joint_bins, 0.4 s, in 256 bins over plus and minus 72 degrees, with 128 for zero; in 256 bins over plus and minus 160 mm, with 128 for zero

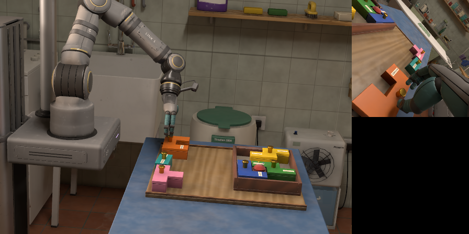R joints -91 32 -64 122 -4 61 119, 349 86 79, 0 0 -100, 0 -100 0, 33, tips 13 16 104, 18 62 105, 3 62 105. Torso joints 575. Base. Camera 495 -1647 657, -7 95 -29, 99 9 6

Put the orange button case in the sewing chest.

132 132 132 128 131 124 128 106 128 128 128 128 128 128 128 128 128 128 128 128 128
